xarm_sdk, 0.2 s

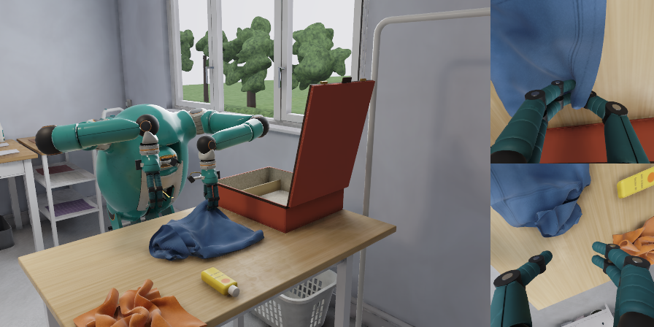R 514 -247 198, 13 -5 -99, 93 -33 13, 60, tips 0 -39 145, 12 38 146, -12 38 147. L 445 22 91, 9 -2 -100, -96 28 -9, 0, tips 0 11 145, 12 -2 145, -12 -3 146. Base. Camera 1625 -822 624, -73 63 -25, 65 76 -1
right.set_servo_cartesian([514.2, -247.4, 198.1, 172.3, 0.0, 70.4])
right.set_gripper_position(405)
right.move_thumb(0.0, -39.3, 145.1)
right.move_index(11.5, 37.8, 146.4)
right.move_middle(-11.5, 37.9, 146.7)
left.set_servo_cartesian([444.7, 22.1, 90.8, -174.8, 0.5, -106.4])
left.set_gripper_position(0)
left.move_thumb(0.0, 10.8, 144.9)
left.move_index(11.5, -2.3, 145.4)
left.move_middle(-11.5, -2.5, 145.9)
base.move(0.0, 0.0, 0.0)

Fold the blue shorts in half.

right.set_servo_cartesian([514.0, -247.3, 197.9, 172.3, 0.0, 70.4])
right.set_gripper_position(408)
right.move_thumb(0.0, -39.3, 145.0)
right.move_index(11.5, 37.5, 146.4)
right.move_middle(-11.5, 38.4, 146.7)
left.set_servo_cartesian([448.6, 24.0, 118.5, -173.8, 0.5, -104.9])
left.move_thumb(0.0, -15.4, 129.4)
left.move_index(11.5, 17.7, 134.2)
left.move_middle(-11.5, 18.2, 134.1)
base.move(0.0, 0.1, 0.0)
